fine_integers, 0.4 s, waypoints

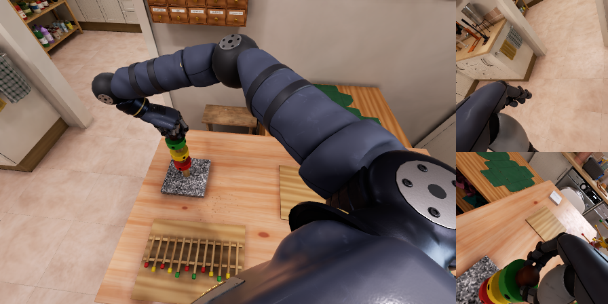R 566 -148 289, 0 -1 -100, -45 -89 1, 23, tips 13 28 124, 24 66 125, 6 65 124, -10 43 56, -22 42 51. L 497 385 506, 0 0 -100, -100 0 0, 96, tips 15 12 123, 21 -106 124, 4 -106 125, -13 -107 122, -28 -104 102. Base. Head -35 53. Camera 111 -42 770, 49 -35 -80, -58 -81 0
56602,-14825,28905,30513,-7253,1,2285,1334,2774,12384,2422,6622,12517,588,6495,12436,-1007,4319,5568,-2213,4168,5061,49675,38454,50623,22206,-22209,2,9600,1508,1204,12307,2108,-10568,12423,400,-10621,12530,-1251,-10690,12154,-2810,-10438,10221,0,0,0,-6190,9288

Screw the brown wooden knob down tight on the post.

56660,-15086,29122,30648,-6996,37,2643,1364,2504,12408,2424,6850,12531,588,6715,12453,-1036,4257,5593,-2167,4173,5093,49660,38395,50662,22213,-22213,1,9600,1508,1204,12307,2108,-10568,12423,400,-10621,12530,-1251,-10690,12154,-2811,-10438,10221,-3,-1,-1,-6166,9291
